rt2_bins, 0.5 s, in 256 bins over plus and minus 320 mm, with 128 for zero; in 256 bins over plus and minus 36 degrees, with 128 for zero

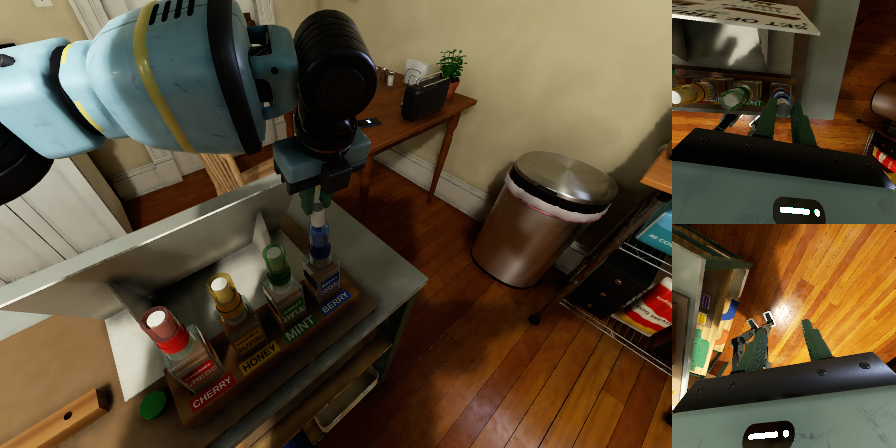R 360 -443 321, 0 0 -100, -17 -98 0, 49. L 495 23 291, 22 13 -97, 50 -86 0, 21. Base. Head -1 45. Camera 164 -2 575, 71 -1 -71, -2 -100 0

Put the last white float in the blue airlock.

0 128 128 128 128 128 128 142 128 128 117 128 128 128 221 128 128 128 128 128
